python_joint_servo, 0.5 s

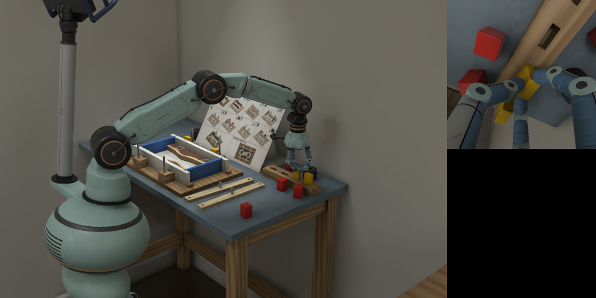R joints 21 50 54 3 68 -22, 603 -237 77, 0 0 -100, 100 0 0, 16, tips 0 -3 145, 21 11 146, -19 10 146. Torso joints 270. Base. Camera -866 -1520 931, 61 70 -37, 75 -66 0
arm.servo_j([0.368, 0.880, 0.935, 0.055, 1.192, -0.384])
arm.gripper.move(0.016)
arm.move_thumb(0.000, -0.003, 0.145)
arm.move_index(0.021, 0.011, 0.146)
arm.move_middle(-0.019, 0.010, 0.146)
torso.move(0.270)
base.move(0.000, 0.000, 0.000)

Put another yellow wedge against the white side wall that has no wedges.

arm.servo_j([0.367, 0.832, 0.925, 0.053, 1.250, -0.379])
arm.gripper.move(0.001)
arm.move_thumb(0.000, 0.014, 0.133)
arm.move_index(-0.005, -0.003, 0.130)
arm.move_middle(0.007, -0.003, 0.130)
